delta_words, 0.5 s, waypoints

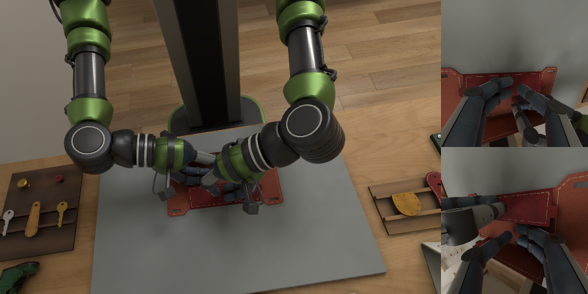R -68 549 251, 54 84 4, -83 55 -8, 6, tips 0 -12 145, 12 11 146, -12 10 146. L -39 537 206, -34 94 -3, -94 -34 -8, 7, tips 0 12 145, 12 -11 146, -12 -12 148. Base. Camera 580, -7 87 50, 100 8 0

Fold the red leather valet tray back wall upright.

R left 1 down 16 away 3 tipaway 1 open 32t500500501i500530506m500534506 L down 16 away 4 tipleft 2 open 3t500500500i500500500m500494502 B500500500
